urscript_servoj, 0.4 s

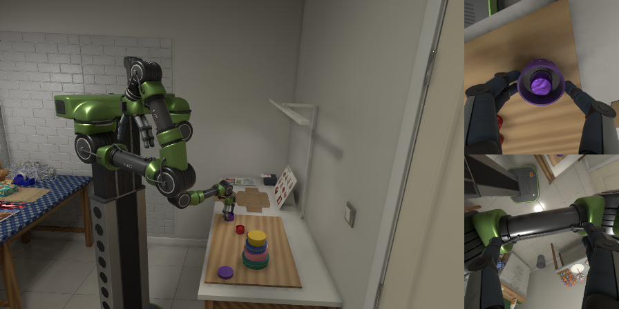R joints -3 76 129 -2 114 2, 272 -205 1519, 0 0 -100, 100 0 0, 126, tips 0 -75 146, 12 74 147, -12 74 147. L joints 75 -5 97 -15 -55 -155, 168 631 844, 1 0 -100, -9 100 0, 67, tips 0 43 146, 12 -41 147, -12 -42 147. Torso joints 727. Base. Camera 1042 -834 1742, -49 83 -27, 85 52 4
servoj([-0.0568, 1.3335, 2.2549, -0.0400, 1.9970, 0.0271]) # right
rq_move(0) # right
set_thumb([0.000, -0.075, 0.146]) # right
set_index([0.012, 0.074, 0.147]) # right
set_middle([-0.012, 0.074, 0.147]) # right
servoj([1.3113, -0.0789, 1.6888, -0.2626, -0.9577, -2.7045]) # left
rq_move(120) # left
set_thumb([0.000, 0.043, 0.146]) # left
set_index([0.012, -0.041, 0.147]) # left
set_middle([-0.012, -0.042, 0.147]) # left
set_torso([0.727])
set_base([0.000, 0.000, 0.0000])

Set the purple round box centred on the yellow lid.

servoj([1.2988, -0.0870, 1.7217, -0.2644, -0.9841, -2.7029]) # left
rq_move(155) # left
set_thumb([0.000, 0.032, 0.145]) # left
set_index([0.012, -0.035, 0.146]) # left
set_middle([-0.012, -0.034, 0.146]) # left
set_base([0.000, 0.000, -0.0002])
